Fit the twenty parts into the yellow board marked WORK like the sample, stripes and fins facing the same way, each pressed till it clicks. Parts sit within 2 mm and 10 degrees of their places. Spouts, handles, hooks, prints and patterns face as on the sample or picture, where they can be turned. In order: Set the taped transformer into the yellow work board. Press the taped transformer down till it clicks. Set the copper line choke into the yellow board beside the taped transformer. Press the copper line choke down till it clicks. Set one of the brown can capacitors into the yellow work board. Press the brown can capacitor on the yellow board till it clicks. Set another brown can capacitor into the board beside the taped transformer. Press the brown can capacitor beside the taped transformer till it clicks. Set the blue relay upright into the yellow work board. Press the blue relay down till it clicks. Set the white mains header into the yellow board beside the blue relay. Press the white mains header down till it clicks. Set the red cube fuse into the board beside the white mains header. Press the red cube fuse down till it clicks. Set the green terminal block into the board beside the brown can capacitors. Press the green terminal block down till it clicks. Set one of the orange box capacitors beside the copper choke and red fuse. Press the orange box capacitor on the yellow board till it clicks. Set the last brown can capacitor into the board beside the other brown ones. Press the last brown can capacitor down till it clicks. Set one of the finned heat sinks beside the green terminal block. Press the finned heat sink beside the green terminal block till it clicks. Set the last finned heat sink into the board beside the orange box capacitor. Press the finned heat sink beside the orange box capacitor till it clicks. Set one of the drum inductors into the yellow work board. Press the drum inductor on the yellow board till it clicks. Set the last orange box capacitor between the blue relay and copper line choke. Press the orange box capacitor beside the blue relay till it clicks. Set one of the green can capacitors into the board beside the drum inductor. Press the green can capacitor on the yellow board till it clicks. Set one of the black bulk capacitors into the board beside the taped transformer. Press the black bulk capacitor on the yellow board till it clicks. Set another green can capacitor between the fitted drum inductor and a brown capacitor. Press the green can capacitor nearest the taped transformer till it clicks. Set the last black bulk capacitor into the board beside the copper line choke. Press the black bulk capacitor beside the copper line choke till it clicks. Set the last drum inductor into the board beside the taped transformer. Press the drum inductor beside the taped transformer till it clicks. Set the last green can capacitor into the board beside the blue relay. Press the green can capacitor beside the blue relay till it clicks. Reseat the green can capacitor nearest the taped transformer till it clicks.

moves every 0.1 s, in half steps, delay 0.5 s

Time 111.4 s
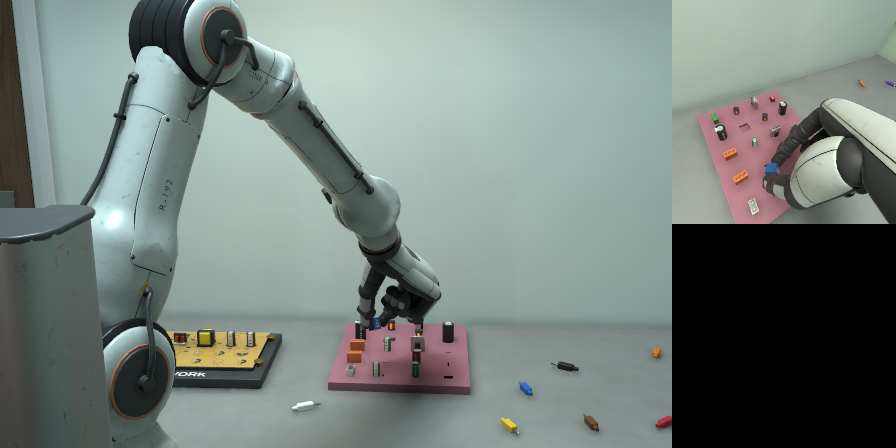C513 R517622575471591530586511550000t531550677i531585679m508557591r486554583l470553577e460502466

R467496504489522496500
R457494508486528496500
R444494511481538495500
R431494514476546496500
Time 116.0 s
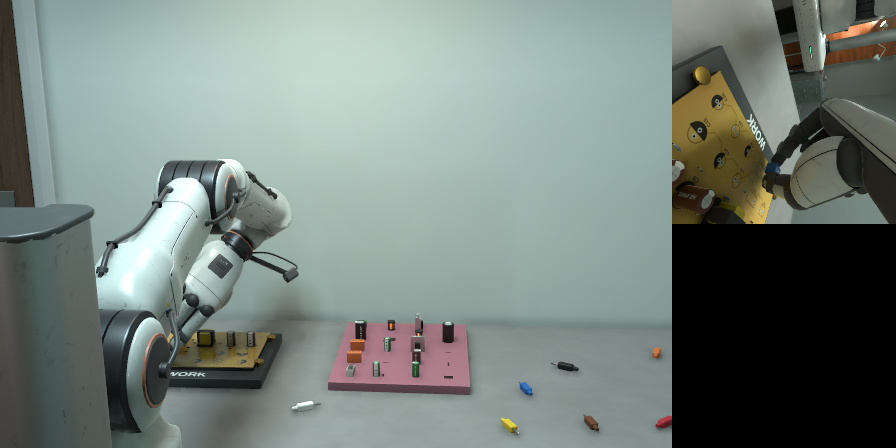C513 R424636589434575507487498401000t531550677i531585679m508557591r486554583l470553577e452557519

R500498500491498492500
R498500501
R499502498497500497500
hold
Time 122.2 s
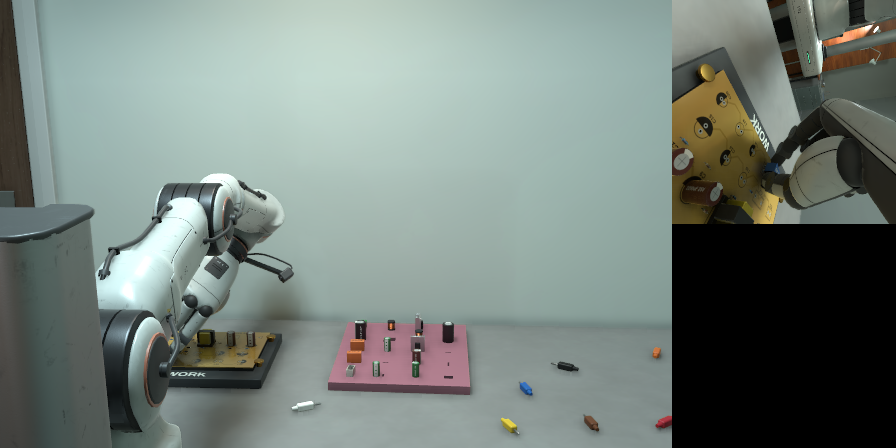C513 R424637589437577501491494401000t533550677i531585680m508557591r486554583l470553577e450565522

Ri500498500
hold
R500500497
Rt501501500
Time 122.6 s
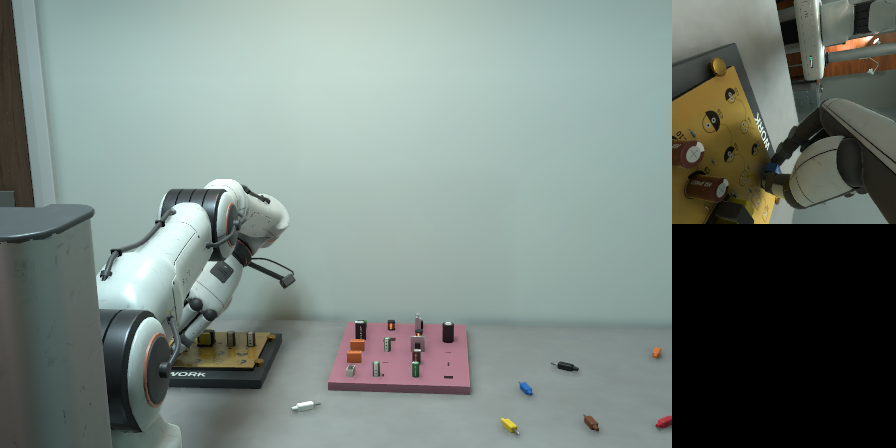C513 R424637589432574500495496400000t532549678i531585680m508557591r486554583l470553577e451567522

hold
Rt503496500i499502500
Rt505498499
Rt505498499i499502500
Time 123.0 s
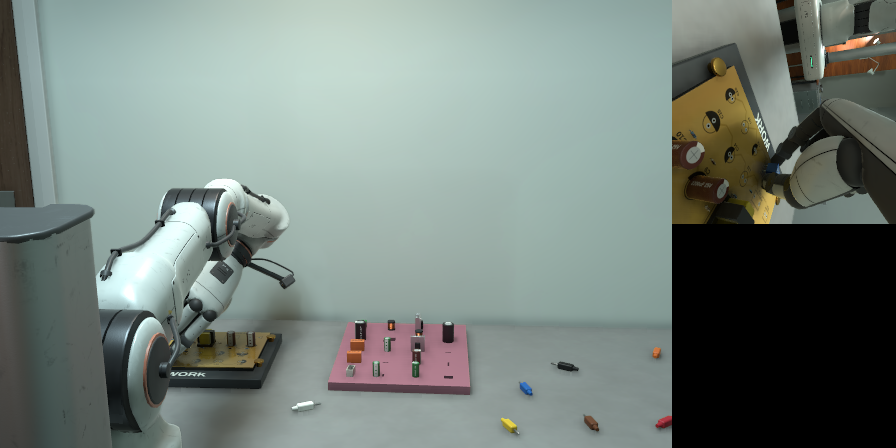C513 R424637589432574500495496400000t531549678i532584681m508557591r486554583l470553577e451567522

Rt505497499i499502500
Rt504494500i499502500
Rt503491501i499502500
Rt502492501i500502500
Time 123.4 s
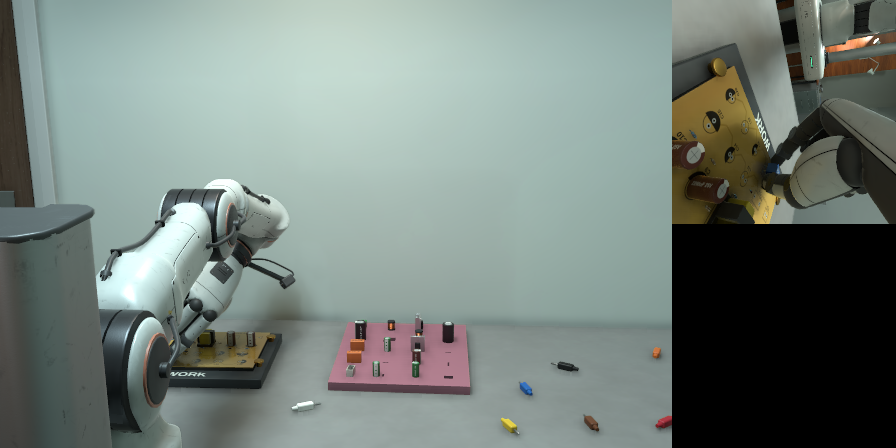C513 R424637589432574500495496400002t532548678i531586681m508557591r486554583l470553577e451567522

Rt502496501i500502500
R500502497t501500501i500502500
Rt501504500i500502500
Rt500504500i500502500
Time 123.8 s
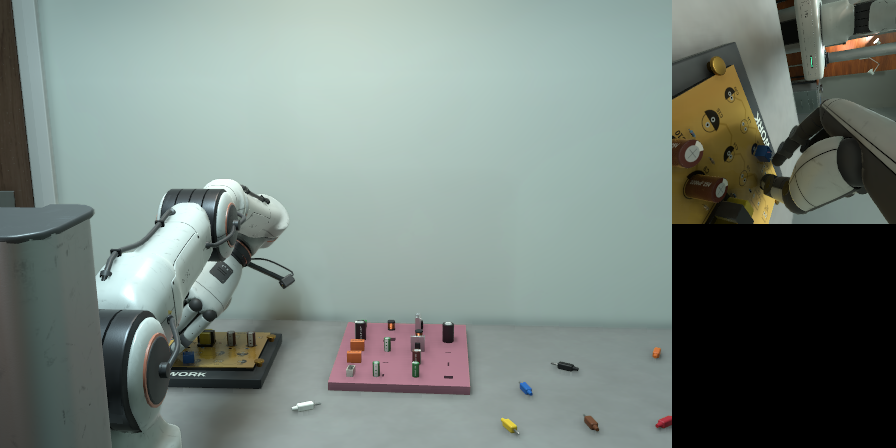C513 R424637589432574500495496400006t533546677i530588681m508557591r486554583l470553577e451567522

Ri500502500
Ri500502500
Rt501500501i500502500
Rt502498501
Rt503496501
Rt503494501
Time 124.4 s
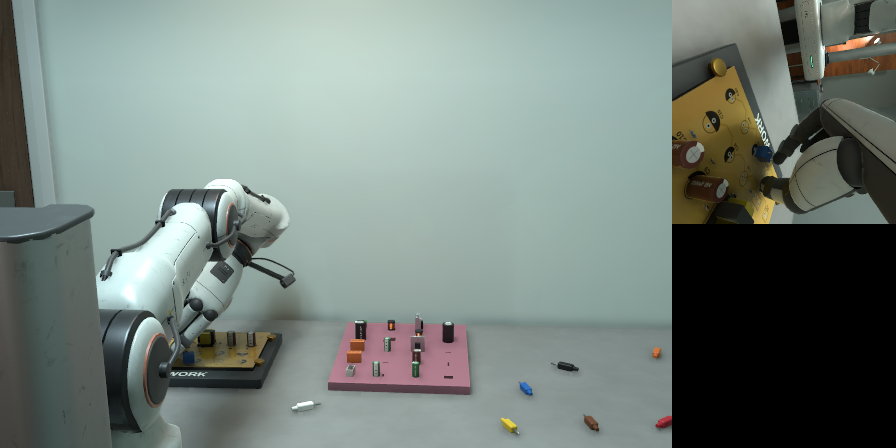C513 R424637589432574500495496400007t532546678i530591681m508557591r486554583l470553577e451567522

Rt504496500
Rt505497499
hold
Rt505497499
Rt504497500
Rt504497501
Rt503500502
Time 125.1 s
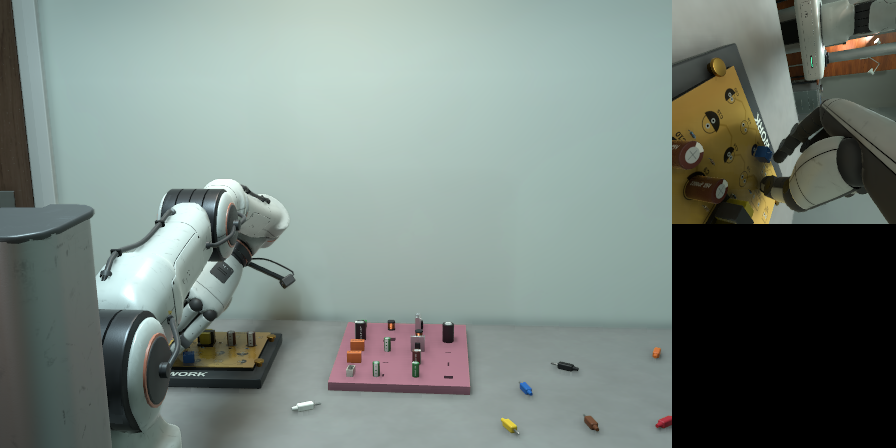C513 R424637589432574500495496400010t532545678i530593681m508557591r486554583l470553577e451567522

Rt503501501
Rt502501501
hold
Rt501499500
Rt501497500
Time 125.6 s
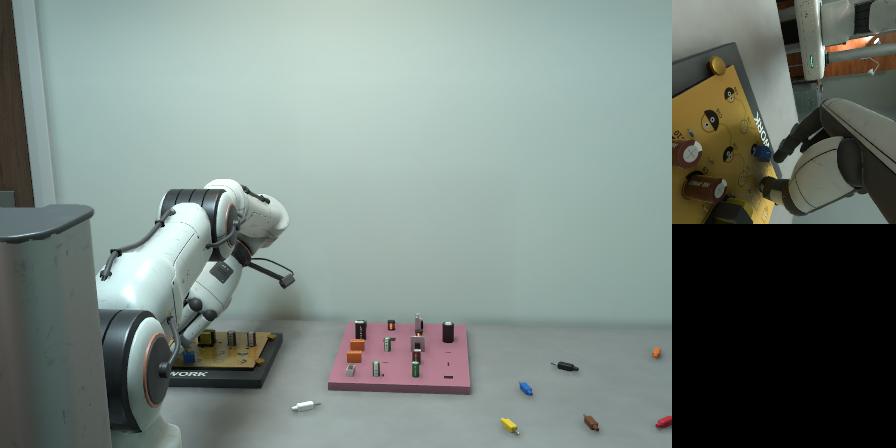C513 R424637589432574500495496400010t533544678i530593681m508557591r486554583l470553577e451567522

hold
Rt501497500
Rt501497500
Rt501497500
Rt501498500
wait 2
Rt502499500
Rt502500500
Rt503501500
Rt503503500
Rt502502501
hold
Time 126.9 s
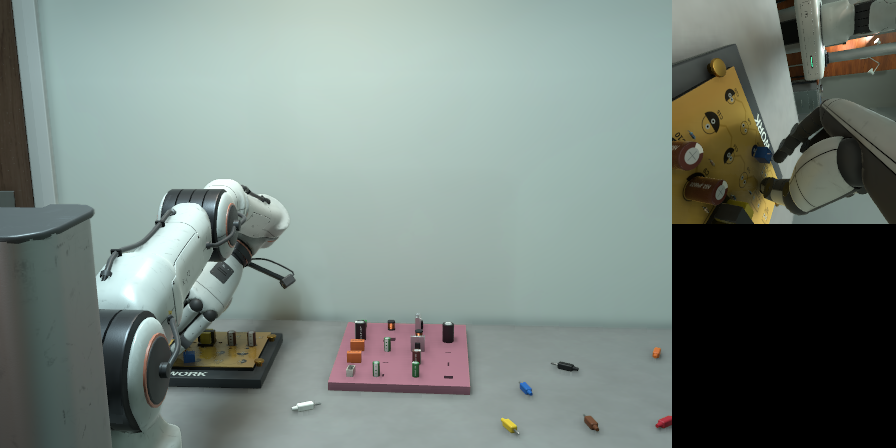C513 R424637589432574500495496400011t532544678i530593681m508557591r486554583l470553577e451567522

Rt503502500
Rt503500500
Rt503497500
Rt503497499
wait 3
Rt503499500
hold
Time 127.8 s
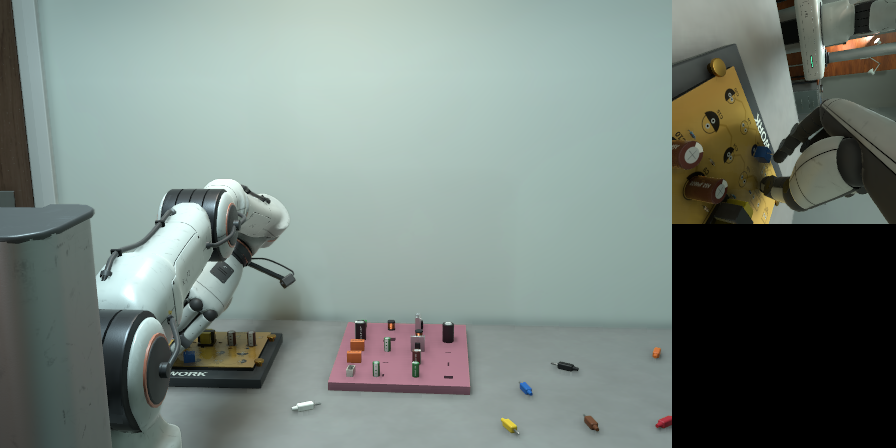C513 R424637589432574500495496400010t532544678i530593681m508557591r486554583l470553577e451567522

Rt503500501
Rt503501501
hold
R499498496501500502500t503501501
R499492496503500500500t503501500
R500484494504500499500t502501500
R500474494507500499500t499498500
R500466494513500500500t496499500
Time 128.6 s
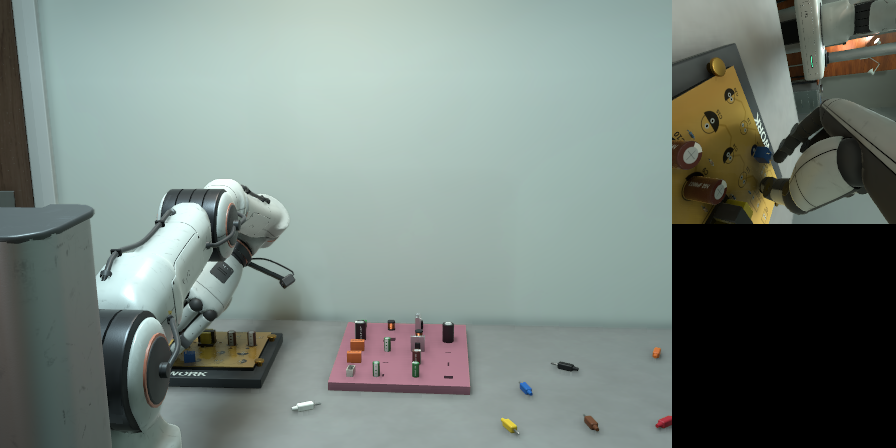C513 R424637589432574500495496400010t532544678i530593681m508557591r486554583l470553577e451567522

R500462494517498499500
R500464494519490495500t497500499
R502472493521478488500t498500499
R503478495526460478500t499501499
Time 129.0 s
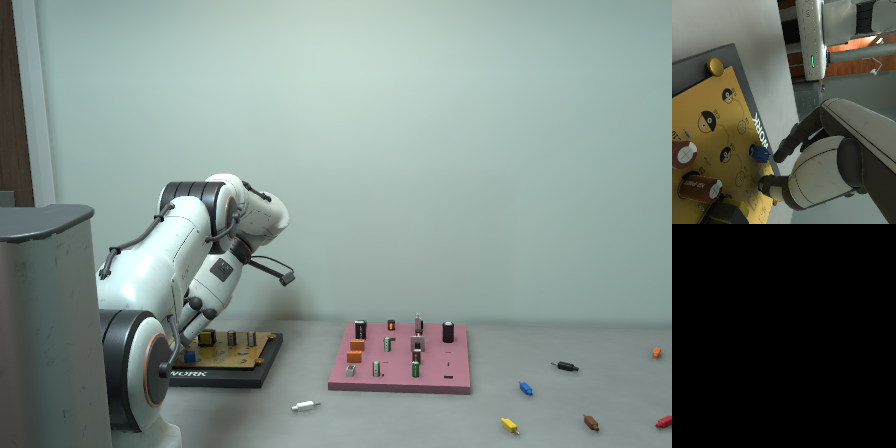C513 R424635589432573502495499400009t535545678i530593681m508557591r486554583l470553577e451560520

R503480495532442473500
R503482495536426468500t500502500
R505484493536416465500
R506486495531414469500
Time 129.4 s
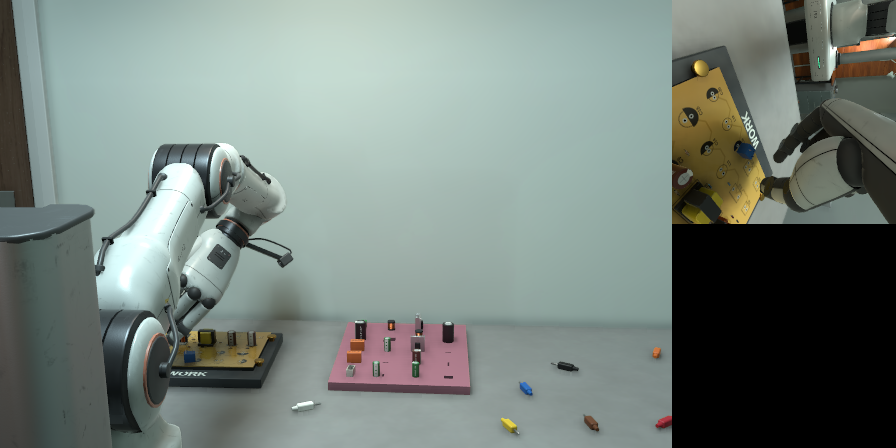C513 R424628588434574509501512401010t531544678i530594681m508557591r486554583l470553577e449546515

R506490495527412470500
R506492495521414472500
R503492495517416473500
R503496495515418474500
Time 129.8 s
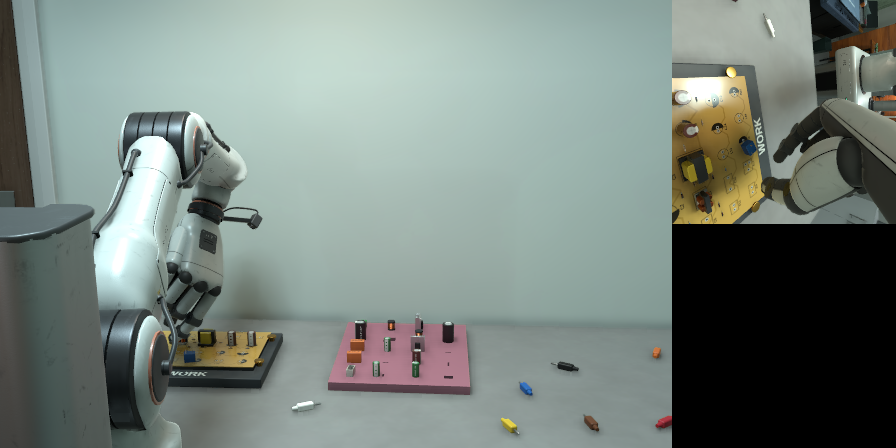C513 R426625587448585501548531418009t530545677i530594681m508557591r486554583l470553577e438533509

R502498493511416475500
R502498493508420478500
R502500493508418478500
R504502492505420478500
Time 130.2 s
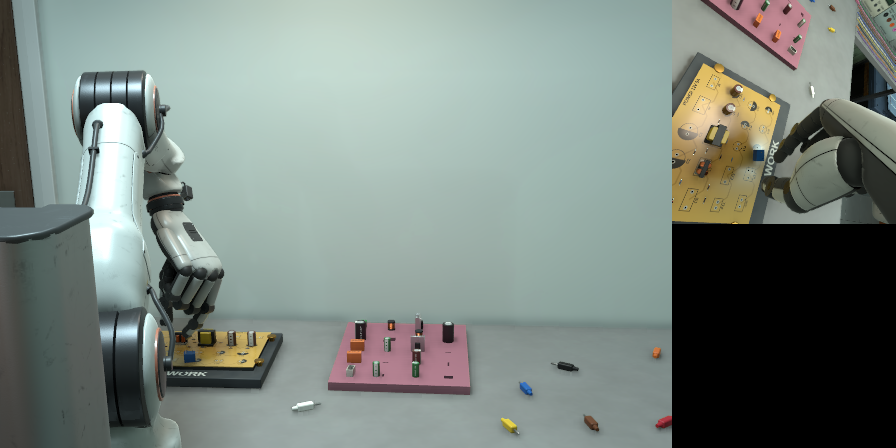C513 R428624586469594490592527471008t530546678i530594681m508557591r486554583l470553577e429521498

R505502491502420480500
R505504491500422482500
R504506489500422482500
R504508489499426483500
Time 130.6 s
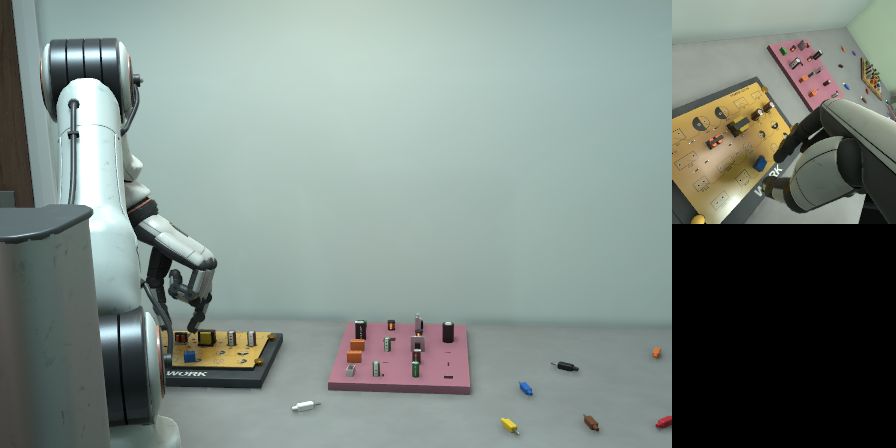C513 R430624585493599485594512533008t530546678i530594681m508557591r486554583l470553577e427511486

R505508491498432486500
R505508491498442488500
R506508492498454491500
R506510495496466493500
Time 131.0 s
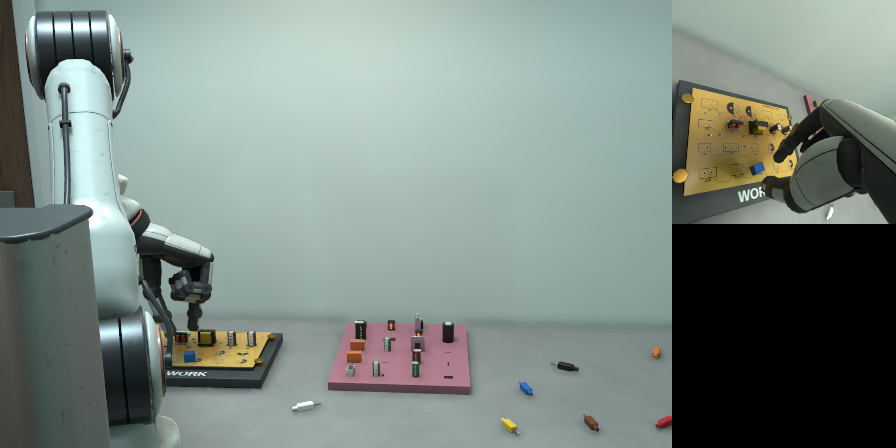C513 R431625584517598488558500581008t530546678i530594681m508557591r486554583l470553577e429505476

R505510496496476495500
R503506497
R503502497500496500500
hold
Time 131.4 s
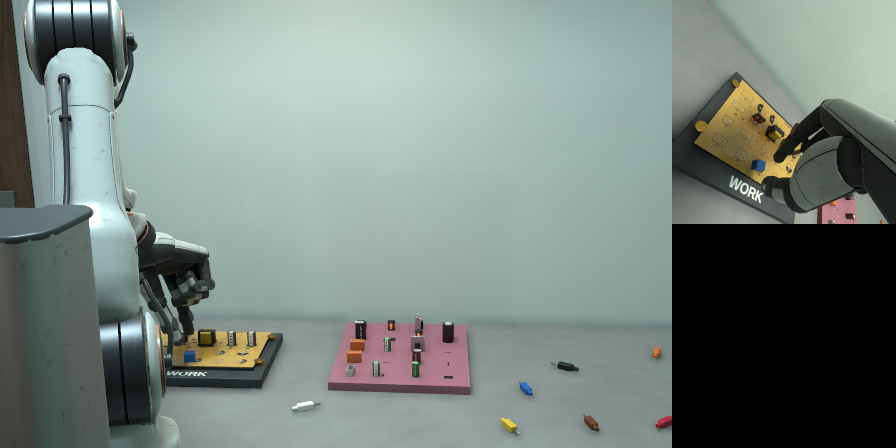C513 R432627582531595498513498599008t530546678i530594681m508557591r486554583l470553577e432502470

hold
Rt499505500i500502500
hold
Ri500502500
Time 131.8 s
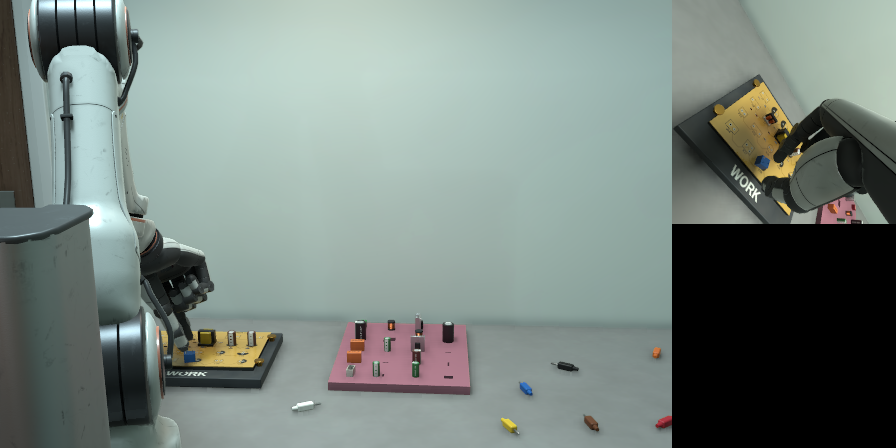C513 R433629582535594501498500600008t530546678i530594681m508557591r486554583l470553577e433502470

Ri500502500
Ri500502500
hold
hold
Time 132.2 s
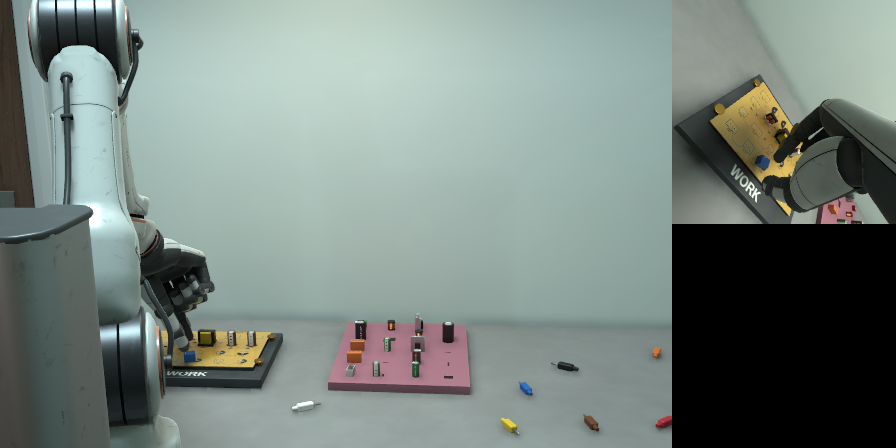C513 R433629582535594501498500600006t529549678i530595681m508557591r486554583l470553577e433502470

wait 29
R500500500500498494500
R497504503500496484500
R494508505501496476500
R492508506503494469500
R491510508503492466500
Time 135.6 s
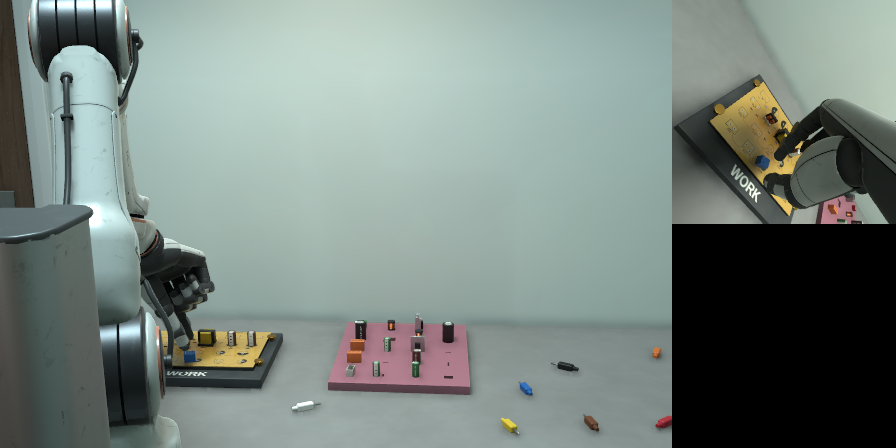C513 R433629582535594501498500600005t529551678i530597681m508557591r486554583l470553577e433502470

R491510508502492465500
R494512508503492466500
R492512506504492468500
R494510505504494473500
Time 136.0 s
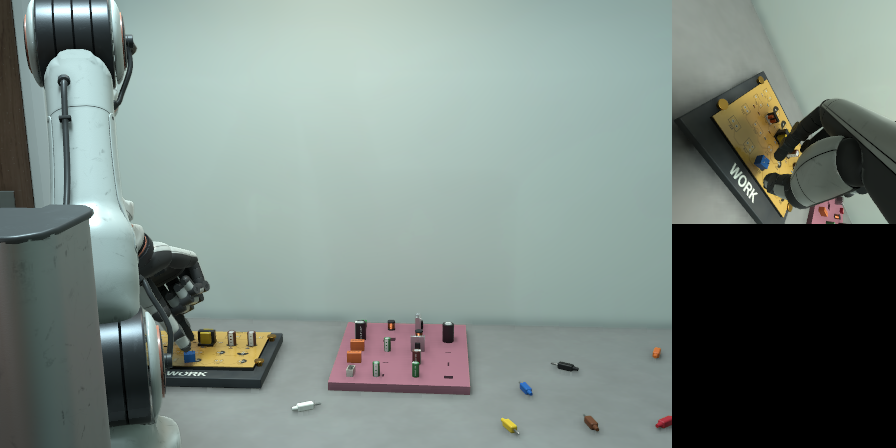C513 R433630584549587503495500600005t529551678i530597681m508557591r486554583l470553577e429504474

R497508503503496479500
R500516500
R502522499500498497500
R503520500
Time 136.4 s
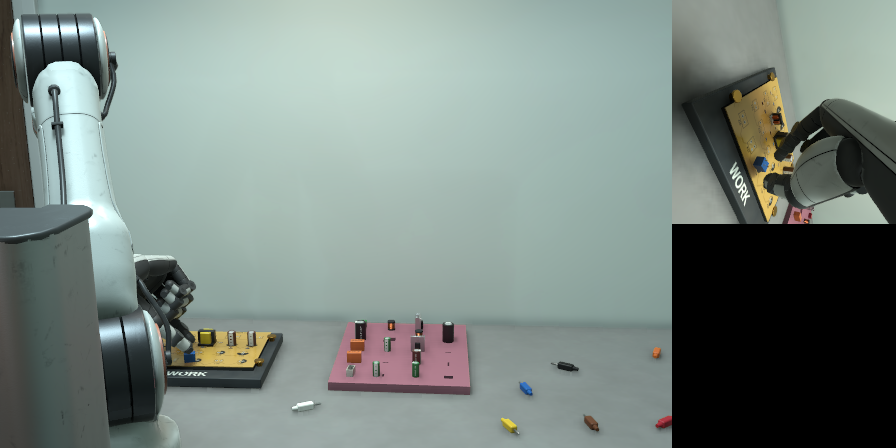C513 R432632586569572508489500599005t529551678i530597681m508557591r486554583l470553577e422509481

R503514500
R502506499
hold
hold
